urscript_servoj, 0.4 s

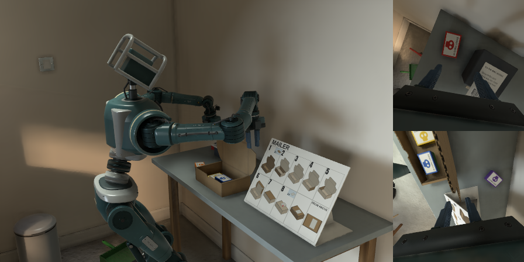R joints 95 38 -82 90 -90 104 -46, 505 -201 228, 2 -8 -100, 99 14 1, 33. L joints 91 53 -98 81 -98 74 52, 567 361 109, 21 7 -97, 37 -93 1, 76. Torso joints 356. Base. Camera -341 -1704 811, 34 89 -29, 93 -37 -3
servoj([1.6627, 0.6652, -1.4357, 1.5671, -1.5683, 1.8110, -0.8091]) # right
rq_move(179) # right
servoj([1.5802, 0.9329, -1.7103, 1.4198, -1.7174, 1.2883, 0.9012]) # left
rq_move(78) # left
set_torso([0.356])
set_base([0.000, 0.000, 0.0000])

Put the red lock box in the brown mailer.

servoj([1.5593, 0.8664, -1.6847, 1.1535, -1.6667, 1.2726, 0.7018]) # left
set_base([0.000, 0.000, -0.0002])
